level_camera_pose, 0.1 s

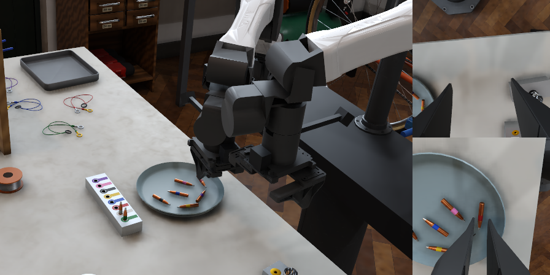R 65 657 944, 0 100 -2, 91 1 42, 17. L 206 573 795, 4 100 5, 58 1 -81, 75. Camera 686, 6 52 85, 99 -11 0
R516664486500600498591501542017 L551643449504600505558501419075

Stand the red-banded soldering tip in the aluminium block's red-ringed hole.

R516666487501600499591500542017
